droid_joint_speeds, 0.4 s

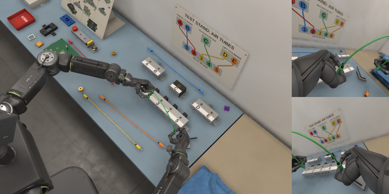R joints 72 49 -70 79 -62 34 -152, 655 -156 140, 0 89 -46, 100 0 0, 3, tips 14 28 90, 17 49 91, 6 38 53, -9 36 47, -18 35 43. L joints 87 40 -94 83 112 -17 48, 654 47 141, -1 -89 -46, -100 1 0, 3, tips 15 -29 90, 15 -50 91, 5 -37 55, -9 -36 48, -19 -34 44. Torso joints 599. Base. Camera 314 -512 1235, 26 44 -86, 86 -52 -1

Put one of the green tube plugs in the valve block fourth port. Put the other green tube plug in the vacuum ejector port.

[0.00, 0.01, 0.00, 0.01, 0.00, 0.00, 0.00, 1.00, 0.000, 0.000, 0.000, 0.000, 0.000, 0.000, 0.000, 0.000, 0.000, 0.000, 0.000, 0.000, 0.000, 0.000, 0.000, 0.01, 0.00, -0.01, 0.01, -0.01, 0.01, 0.01, 1.00, 0.000, 0.000, 0.000, 0.000, 0.000, 0.000, 0.000, 0.000, 0.000, 0.000, 0.000, 0.000, 0.000, 0.000, 0.000, 0.000, 0.177, 0.220, -0.186]
